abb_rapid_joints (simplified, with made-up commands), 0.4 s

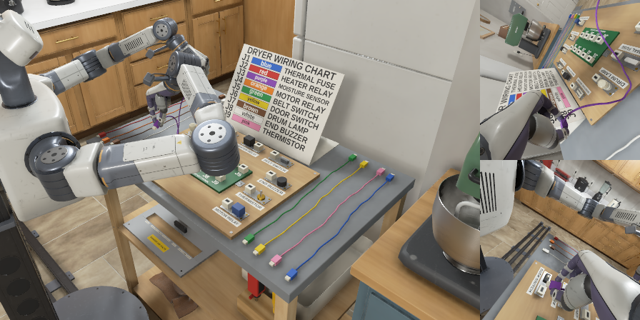R joints 98 34 -80 109 123 -70 -22, 391 -1 166, -15 -2 -99, -17 99 0, 5, tips 15 31 124, 16 56 126, 6 45 63, -10 43 56, -22 42 51. L joints 81 41 -58 86 91 -75 -46, 641 168 155, 35 6 -94, -16 99 0, 4, tips 15 -33 124, 16 -58 125, 7 -45 62, -10 -42 56, -22 -42 51. Torso joints 602. Base. Camera -27 -1065 789, 46 68 -57, 82 -57 -2
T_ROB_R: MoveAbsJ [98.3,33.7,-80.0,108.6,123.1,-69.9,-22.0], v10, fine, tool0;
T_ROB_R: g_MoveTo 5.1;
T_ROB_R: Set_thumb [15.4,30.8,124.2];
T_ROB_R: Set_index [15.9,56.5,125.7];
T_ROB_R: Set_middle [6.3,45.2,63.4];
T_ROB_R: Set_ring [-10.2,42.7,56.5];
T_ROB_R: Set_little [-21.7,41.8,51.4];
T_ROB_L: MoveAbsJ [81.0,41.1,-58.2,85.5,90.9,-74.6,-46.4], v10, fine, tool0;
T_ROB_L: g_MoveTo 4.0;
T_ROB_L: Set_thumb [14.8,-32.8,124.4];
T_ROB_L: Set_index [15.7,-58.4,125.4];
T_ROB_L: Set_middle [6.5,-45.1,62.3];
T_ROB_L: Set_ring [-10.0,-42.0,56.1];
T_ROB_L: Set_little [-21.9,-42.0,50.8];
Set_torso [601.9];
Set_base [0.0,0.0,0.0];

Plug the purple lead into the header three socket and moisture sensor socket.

T_ROB_R: MoveAbsJ [97.0,48.2,-78.3,111.3,116.4,-69.0,-38.7], v300, fine, tool0;
T_ROB_R: g_MoveTo 0.0;
T_ROB_R: Set_thumb [16.9,40.8,121.6];
T_ROB_R: Set_index [16.9,47.5,123.2];
T_ROB_R: Set_middle [6.3,45.2,62.7];
T_ROB_R: Set_ring [-10.2,42.7,56.8];
T_ROB_R: Set_little [-21.3,41.3,51.9];
T_ROB_L: MoveAbsJ [84.2,29.2,-59.8,77.0,98.6,-83.7,-33.7], v300, fine, tool0;
T_ROB_L: g_MoveTo 0.0;
T_ROB_L: Set_thumb [16.2,-46.8,120.4];
T_ROB_L: Set_index [17.7,-45.6,121.3];
T_ROB_L: Set_ring [-10.4,-41.5,56.8];
T_ROB_L: Set_little [-21.6,-42.0,50.6];
Set_base [0.0,-0.1,0.0];
